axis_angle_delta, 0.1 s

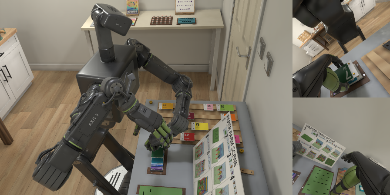R 302 -308 420, 0 0 -100, 100 0 0, 96, tips 15 -12 123, 21 106 124, 4 106 125, -13 107 122, -28 104 102. L 238 -68 60, -1 1 -100, 99 17 -1, 55, tips 15 -11 125, 24 -81 126, 7 -81 125, -10 -41 60, -22 -40 55. Base. Camera 506 -874 1069, -27 73 -63, 95 30 -7

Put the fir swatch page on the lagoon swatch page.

right position: 0.0 0.0 0.0; rotation: -1.00 0.06 0.02 0.1
left position: 0.0 0.0 0.0; gripper: 4.0; thumb: 0.0 -0.6 0.0; index: -0.1 0.2 -0.1; middle: -0.1 0.3 0.0; ring: 0.0 0.0 0.0; little: 0.0 0.1 0.0
base: 0.0 0.0 0.0
